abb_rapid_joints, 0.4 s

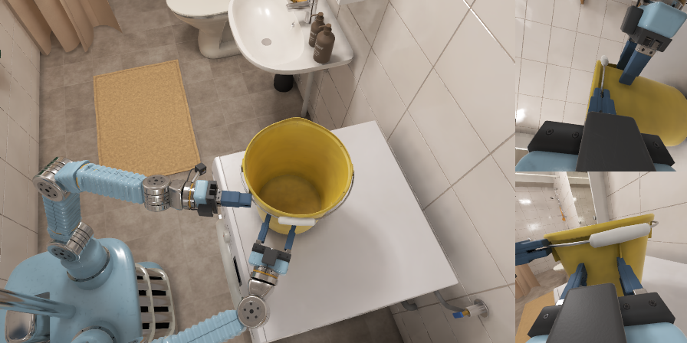R joints -8 39 4 45 67 48 -83, 734 -32 194, 54 84 9, 84 -54 0, 57. L joints -25 16 7 77 -76 13 -33, 661 28 248, 94 -35 0, -1 -2 -100, 4. Torso joints 236. Camera 601 -293 1051, 12 44 -89, 96 -26 0
T_ROB_R: MoveAbsJ [-8.2,39.4,3.8,45.2,66.5,48.3,-82.9], vmax, fine, tool0;
T_ROB_R: g_MoveTo 57.0;
T_ROB_L: MoveAbsJ [-24.7,16.4,7.5,77.0,-75.5,13.3,-33.1], vmax, fine, tool0;
T_ROB_L: g_MoveTo 3.9;
Set_torso [236.2];

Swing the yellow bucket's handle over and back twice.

T_ROB_R: MoveAbsJ [-8.2,39.4,3.9,45.2,66.6,48.3,-83.0], vmax, fine, tool0;
T_ROB_L: MoveAbsJ [-22.0,17.9,12.1,69.4,-60.8,16.6,-29.1], vmax, fine, tool0;
T_ROB_L: g_MoveTo 6.3;
